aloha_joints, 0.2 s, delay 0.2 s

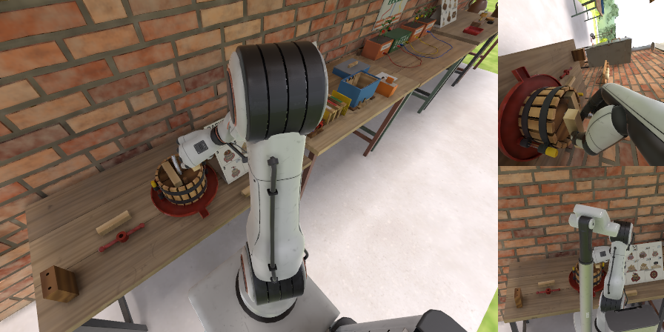R joints 27 11 128 55 64 157, 574 -51 235, 67 1 -74, -2 100 0, 11, tips 22 44 176, 23 89 178, 9 64 89, -14 61 79, -31 60 72. Torso joints 581. Base. Camera 2 109 862, 50 -39 -77, -62 -79 0
[0.477, 0.195, 2.236, 0.960, 1.123, 2.737, 0.08, 0.022, 0.044, 0.176, 0.023, 0.089, 0.178, 0.009, 0.064, 0.089, -0.014, 0.061, 0.079, -0.031, 0.060, 0.072, 0.581, 0.000, 0.000, 0.000]

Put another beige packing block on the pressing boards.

[0.453, 0.226, 2.219, 0.969, 1.135, 2.708, 0.00, 0.027, 0.074, 0.166, 0.027, 0.063, 0.168, 0.009, 0.064, 0.089, -0.014, 0.062, 0.079, -0.031, 0.060, 0.072, 0.581, 0.000, 0.000, 0.000]
